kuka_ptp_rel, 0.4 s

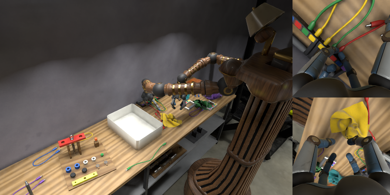R joints 0 85 -103 99 83 -80 100, 504 196 150, 0 -2 -100, 100 -1 0, 60, tips 0 -40 179, 40 0 179, 0 39 179, -39 0 179. L joints 42 75 -106 66 95 -62 30, 802 290 25, 3 -24 -97, -99 -13 0, 163, tips 0 149 154, 14 -9 181, 0 -34 132, -6 -9 178. Torso joints 399. Base. Camera -479 1331 1170, 66 -52 -54, -59 -81 5

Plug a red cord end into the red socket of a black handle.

R: PTP_REL {A1 -5.77, A2 -4.89, A3 -0.07, A4 -7.52, A5 -3.35, A6 1.25, A7 4.41}
R: GRIP(59.9)
L: PTP_REL {A1 0.04, A2 0.10, A3 -0.03, A4 0.24, A5 -0.06, A6 -0.01, A7 0.22}
L: GRIP(163.6)
L: SET_index({index_x -7.0, index_y 13.4, index_z -4.9})
L: SET_ring({ring_x -8.6, ring_y 12.9, ring_z 1.3})
